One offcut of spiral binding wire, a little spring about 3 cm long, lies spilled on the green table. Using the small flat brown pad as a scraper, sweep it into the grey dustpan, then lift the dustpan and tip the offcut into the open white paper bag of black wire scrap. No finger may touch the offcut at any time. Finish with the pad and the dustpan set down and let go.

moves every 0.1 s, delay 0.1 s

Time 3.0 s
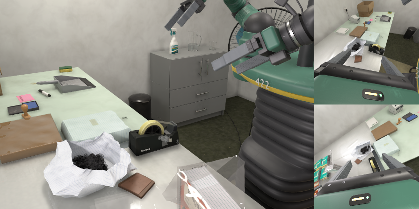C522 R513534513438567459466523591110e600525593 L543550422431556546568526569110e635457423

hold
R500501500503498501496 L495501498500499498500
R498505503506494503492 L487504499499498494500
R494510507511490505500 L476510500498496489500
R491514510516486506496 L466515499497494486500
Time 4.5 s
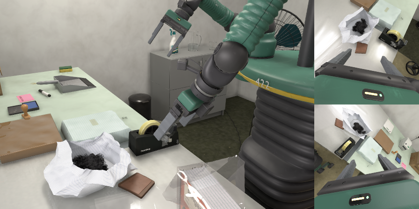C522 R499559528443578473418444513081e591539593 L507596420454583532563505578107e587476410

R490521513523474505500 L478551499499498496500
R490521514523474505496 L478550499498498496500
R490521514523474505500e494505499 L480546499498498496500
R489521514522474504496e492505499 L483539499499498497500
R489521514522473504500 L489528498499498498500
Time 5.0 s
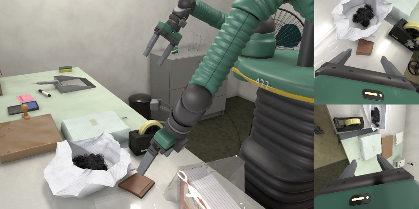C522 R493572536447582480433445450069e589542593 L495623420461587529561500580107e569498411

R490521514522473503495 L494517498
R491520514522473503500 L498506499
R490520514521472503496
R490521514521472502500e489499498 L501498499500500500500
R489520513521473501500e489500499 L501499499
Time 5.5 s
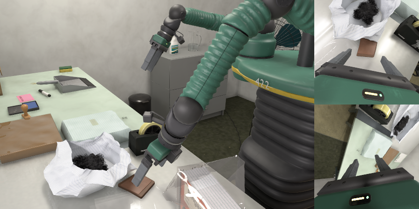C522 R486584543450586487474471408060e585541592 L492629420462588528560500580107e564507412

R490518512519475501500
R492515510516479500500
R496510508511485500500
R498505505507490500500
R500501502
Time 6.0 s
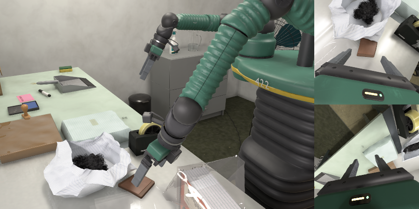C522 R481593549454588493511498401060e581540592 L491630420462588528560500580107e564507412

R501499500501499501500
hold
hold
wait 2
R502497499 L502498500
R502496499 L503497500
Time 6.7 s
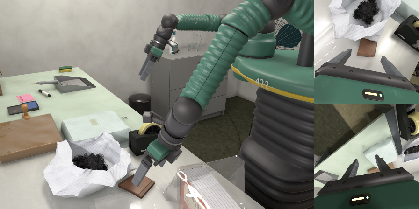C522 R481594549453588494514500401060e581539592 L492630420462588528560500580107e564507412

hold
hold
hold
L499502502
L496507505
L492514510
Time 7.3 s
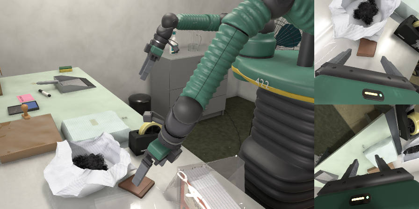C522 R481593549453588494514500401060e581539592 L492630420462588528560500580107e564507412

L489520513500499500500
L488520513
L489517511
L492511508
L496506504
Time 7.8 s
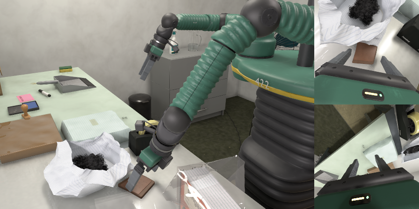C522 R481593549453588494514500401060e581539592 L485640427463588528559499581107e560519417

hold
R502498499 L501499500
hold
hold
L501499500
L500501500
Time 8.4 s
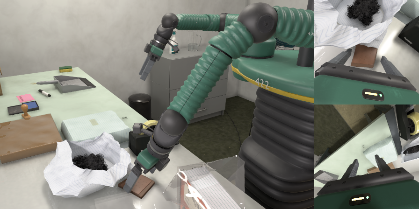C522 R481593549453588494514500401060e581539592 L484642428462588528559500581107e560521418

L500503501
L500503501
L500503501
L500504501
L500504501
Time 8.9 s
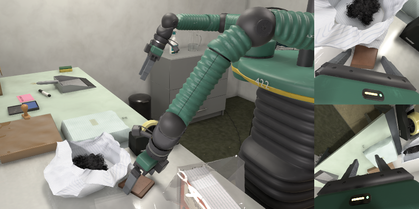C522 R481593549453588494514500401060e581539592 L483644428462588528559500581107e559523418

L500503500
L502498500
L501498500
hold
L501499500
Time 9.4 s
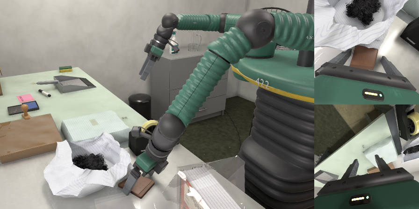C522 R481593549453588494514500401060e581539592 L483645429462588528559500581107e559525419

hold
hold
L501498500
L501498500500500500460
L501498500500500500460
L501498499500500500460
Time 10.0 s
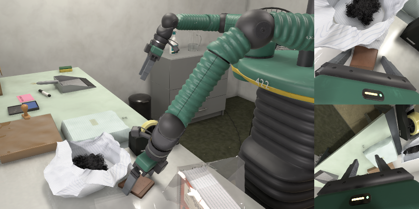C522 R481593549453588494514500401060e581539592 L483645429462588528559500581104e559525419

L502498499500500500460
L502498500500500500490
L501498500500500500490
L501498499500500500490
hold
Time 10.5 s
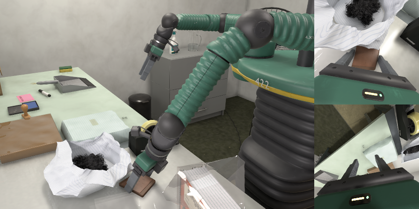C522 R481593549453588494514500401060e581539592 L483645429462588528559500581085e559525419

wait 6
L502498499
hold
hold
hold
L505497497
L509494494
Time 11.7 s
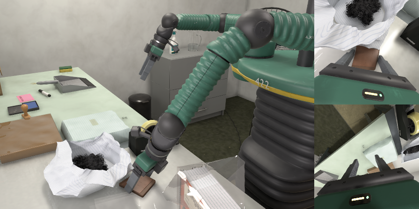C522 R481593549453588494514500401060e581539592 L483645429463589528559500581085e559525419

L513487490
L516479488
L514467489
L511457492
L508449494
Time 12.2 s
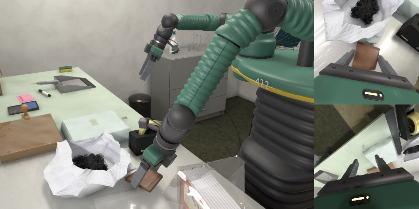C522 R481593549453588494514500401060e581539592 L489634424462588527559500581085e562513414

L507447497
L506447497
L505451497
L504463497
L502476498
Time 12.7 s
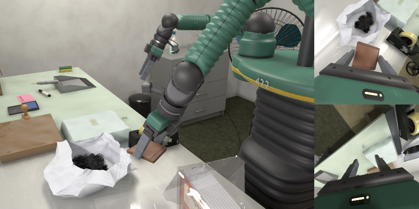C522 R481593549453588494514500401060e581539592 L492608422462588527559500581085e570493418

L501487499
hold
hold
hold
B500499500
B500496501
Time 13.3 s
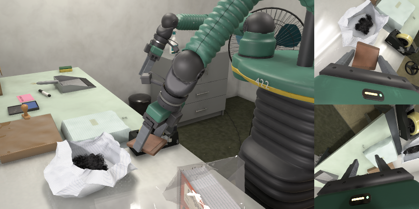C522 R481593549453588494514500401060e581539592 L492603421463589528559500581085e573490420

B500491502
B499485503
B499480505
B499476506
B499471506
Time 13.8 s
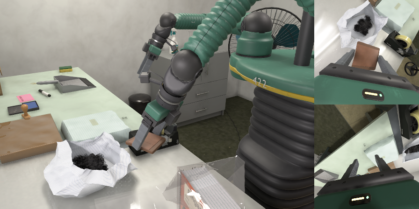C522 R478593553453588494515501401060e577539597 L490603425462588528558500581085e571490425

B499467507
B499463509
B499459510
B499455511
B498451511
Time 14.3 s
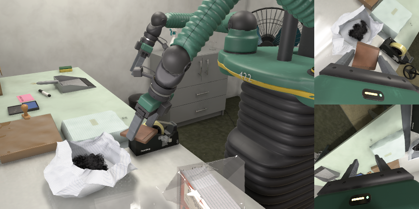C522 R468593566453588492518500402060e566539613 L484603439461588526556500583085e565490441

B498447512
B498444513
B498441514
B498439514
B499436515
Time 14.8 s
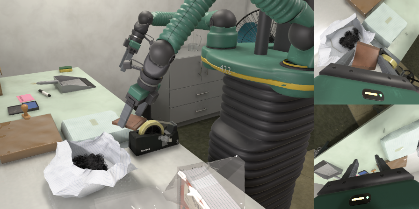C522 R452593586454588490522500403060e548539637 L474603460460588524551500586085e555490465

B499434516
B498432516
B498430516
B498429516
B498428516
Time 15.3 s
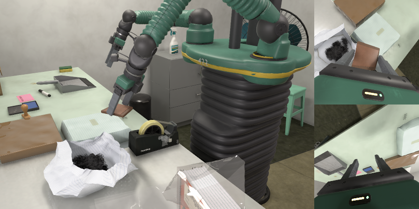C522 R430593609455588487528500404060e523539666 L460603484459588522546500589085e540490495

B498428517
B498427517
B498427517
B498428517
B498429517
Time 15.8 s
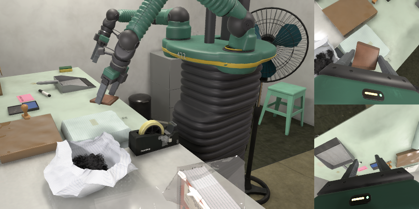C522 R406593633456588484535500406060e494539696 L444603511457589519540500592085e523490526

B498429516
B498431516
B498433516
B498434515
B498436514
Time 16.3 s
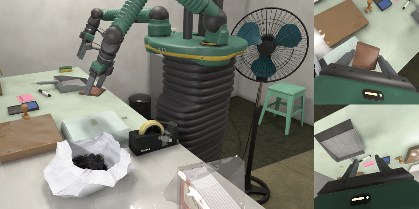C522 R380593655457588481540500409060e465539723 L426603535456589516534500594085e504490555

B499440514
B499443514
B498445513
B498449512
B499453511
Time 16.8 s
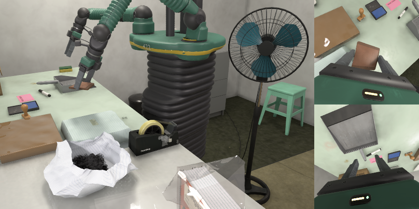C522 R357593672458588479545500411060e438539744 L410603554456589514529500596085e487490579

B499456510
B498460509
B498464508
B499469507
B499474506
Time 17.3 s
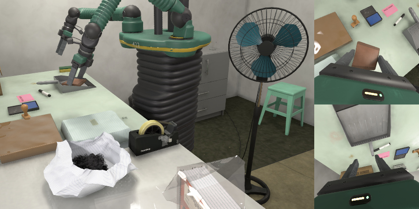C522 R341593683459588477549500413060e419539759 L397603568455589512525500597085e474490595

B499478505
B500482504
B500487503
B500493502
hold
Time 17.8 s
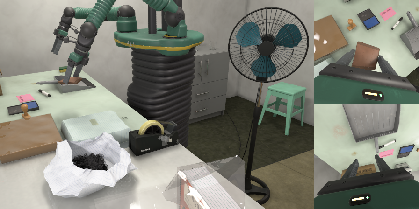C522 R332593688459588476550500414060e409539765 L391603574455589511524500597085e467490603

hold
hold
hold
hold
hold
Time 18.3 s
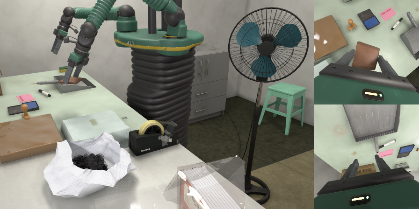C522 R333593688459588476550500414060e408539766 L392603574455588511523500597085e467490603

hold
hold
hold
hold
R502502497501500499500 L507500497500501500500
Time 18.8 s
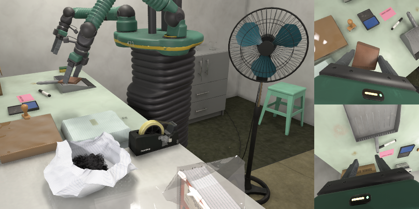C522 R332593688459588476550500414060e408539766 L391603574455589511523500597085e467490603

R501508494502500497497 L514501494500503500500
R501517489504500493500 L525503488500506500500
R501524484505500490500 L534506482500508500500
R501531480507500488500e466505470 L543508477501510500500
R500535477508500487500e464508464 L549509475501511500500
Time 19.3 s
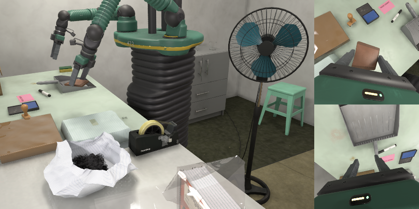C522 R332603683470594482551500414057e400538760 L403606569456589515533500594085e471489598

R501537476508501487500e465510459 L552510474500511500500
R501536477508501487500e468511456 L552510475500512500500
R501532480507500488497 L551509475500512500500
R501527483506500490500 L551509474500512499500
R501519488504500493500 L552509474500512499500
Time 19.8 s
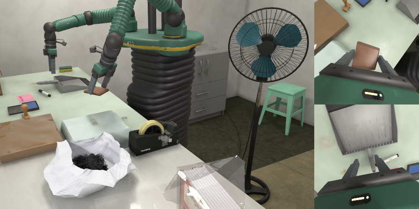C522 R332622671494600496550500413054e383544738 L429612555460588524552500585085e481491584

R502511492503500496500 L552509475500512500500
R502503497501500498500 L552509475500511500500
L552509474500511500500
L552509474500512500500
R501498500 L550509475500512500500
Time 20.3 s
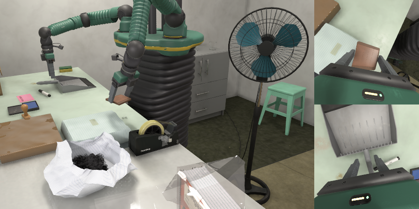C522 R332627668500600500550500413054e379546729 L457617541466588532570500572085e491498572

L545509477500510499500
L539507480500508499500
L528504486500506500500
L518502492500504500500
L509501497
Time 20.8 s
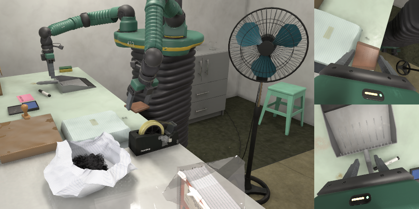C522 R332627668500600500550500413054e380546729 L477621531472588538580500560085e500508563

hold
L500499500499500500500
hold
L501498501
hold
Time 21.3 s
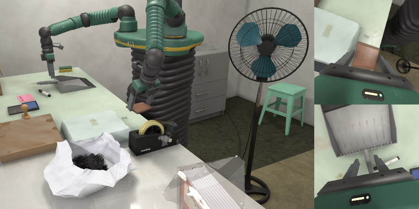C522 R332627668500600500550500413054e379546729 L478622530473589537581500559085e501509563

R501499500
R501505500
R501513500
R501521501501500500500
R502525501
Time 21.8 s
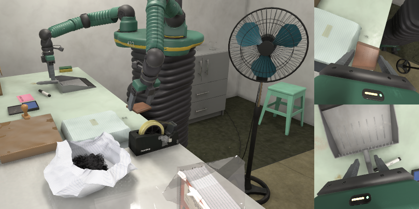C522 R332631668500600500550500413054e379547729 L478622530473589537581500559085e501508563

R504523502e502515497
R506517503
R508508504
R510502505
R508499505
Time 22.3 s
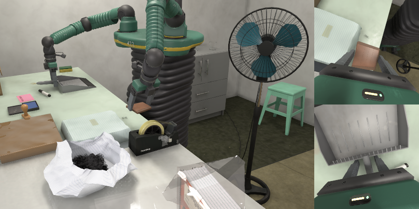C522 R334641669500600500550500413054e381553728 L478622530473589537581500559085e501508563

R506498504
R504498502
hold
hold
R501499501500500500460
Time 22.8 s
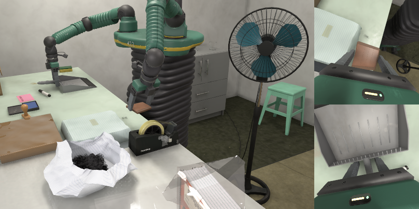C522 R336641670500600500550500413054e382553731 L478622530473589537581500559085e501508563

R501499501500500500460
R501498501500500500460
R501498500500500500469
R501498500
hold
hold
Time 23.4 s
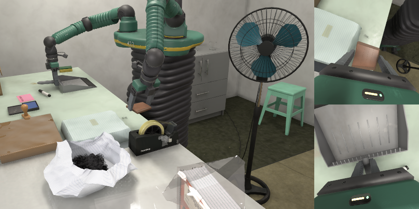C522 R336641670500600500550500413022e382553731 L478622530473589537581500559085e501508563

hold
R501493500
R502488500
R505481499500502500500
R510475495500505499500
R519475488500510499500e498493499
R529480482501514499500e500498500
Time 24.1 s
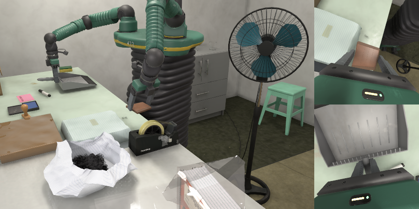C522 R338635669499600500547500412022e382549733 L478622531473589537581500559085e501508563

R539488476501519500500e498501495 L501499500
R545493472501523500500e497505491
R548496470500524499500
R549496469500524499500
R549497469500524499500e494511478
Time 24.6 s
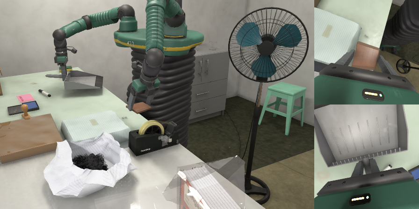C522 R358629656498600500511500401022e381551731 L478622530473589537581500559085e501508563

R549497469500524499500e494514475
R549496469500525499500e494514470
R549496470500525499500e495514467
R549497470500524499500e497516464
R548497470500524499500e499517461 L501499501
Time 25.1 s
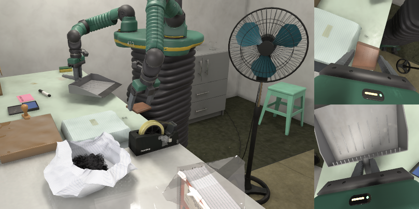C522 R383628640498600501465500406022e378557717 L478622530473589537581500559085e501508563

R548496469500525499500e501516458 L499500505
R548496469499525499500e504515456 L497501509499501500500
R548497470499524499500e503506455 L495504514497502499500
R546498472499523499500e504500455 L494508519496502498500
R538503476499520499500 L494512518497502498500
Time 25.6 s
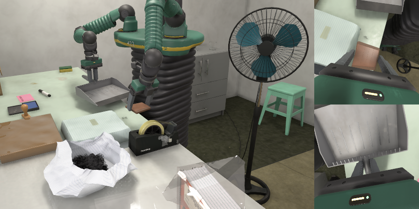C522 R409628623498600502426500432022e379564693 L477623533474590536582501558085e499506564

R530510481499516499500 L494515514498502498500e487505503
R519518488499510499500 L497518509
R510522495499505499500 L499520504
R504520499 L500518502
R501515501 L500515501
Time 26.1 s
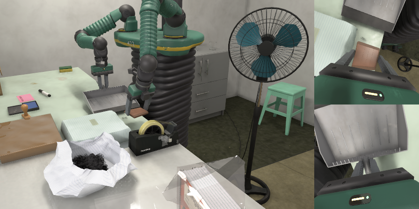C522 R423635614499600503411500454022e384568679 L474633539477591534583500556085e495509565

R500509501 L501510501
R500504502 L501506502
R500501502
L500499501
hold
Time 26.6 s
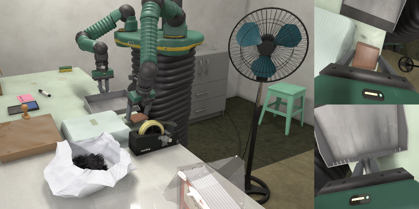C522 R423641614499600501411500454022e385570681 L474639539477591534583500556085e495513563

hold
hold
hold
L499498502
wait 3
L500501503499500500500
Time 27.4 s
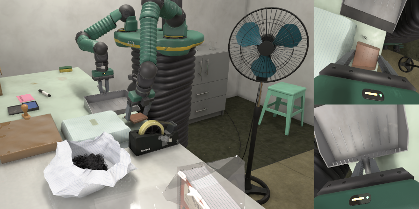C522 R423641614499600501411500454022e385570681 L474638540477591534583500556085e495513563

L499505504
L497508505
L496510507
L494507510499500500500
L493504512
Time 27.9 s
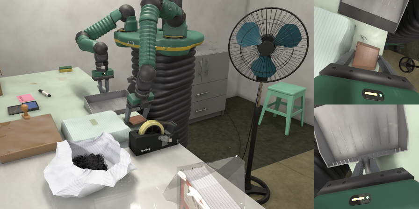C522 R423641614499600501411500454022e385570681 L472643542477591533583501556085e494515563

L493500514499501500500
L492499515500502500500
L491498515500502500500
L491498515500502500500
L491498515
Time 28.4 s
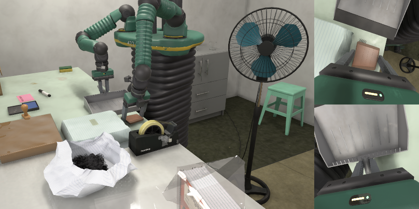C522 R423641614499600502411500454022e385570681 L468644549478592533584501554085e491513565

L492498515500502500500
L492498515
L491498516500501500500
L490497517500501500500
L490496518
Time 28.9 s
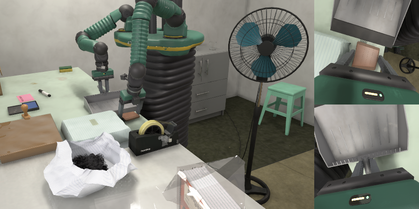C522 R423641614499600502411500454022e385570681 L463644557479592533586501552085e488511567

L489495519
L488495520
L489495521
L490494519
L493488514500499500500
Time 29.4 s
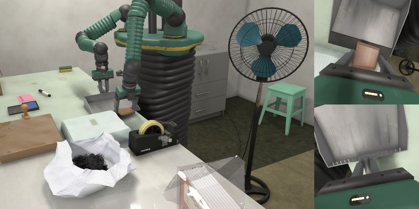C522 R423641614499600502411500454022e385570681 L457642566479592533586501551085e485507571

L498483508501498500500
L501482503
L503485500
L503491499
L501496500
